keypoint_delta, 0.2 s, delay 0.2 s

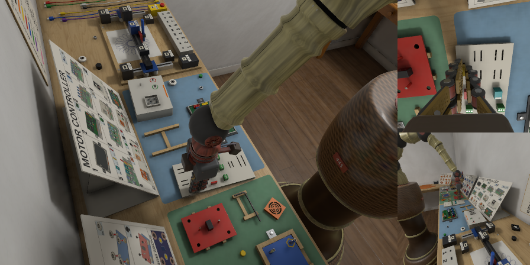R 65 711 330, 0 100 0, -32 0 95, 4. Base. Camera 755, 8 81 58, 99 -10 0

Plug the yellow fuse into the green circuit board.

R506460559498500504500500495
